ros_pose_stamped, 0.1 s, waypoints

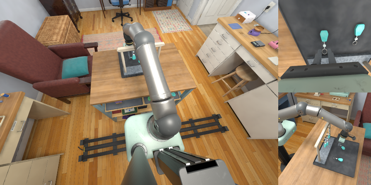R 680 94 69, -19 -1 -98, 3 -100 0, 20. Camera -5 139 688, 44 -8 -89, -17 -98 0
pose: {position: {x: 0.6800, y: 0.0941, z: 0.0690}, orientation: {x: 0.995, y: 0.013, z: -0.097, w: 0.001}}
gripper: {position: 0.0199}

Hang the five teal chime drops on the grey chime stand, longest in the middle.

pose: {position: {x: 0.6864, y: 0.0914, z: 0.1387}, orientation: {x: 0.995, y: 0.013, z: -0.098, w: 0.001}}
gripper: {position: 0.0181}
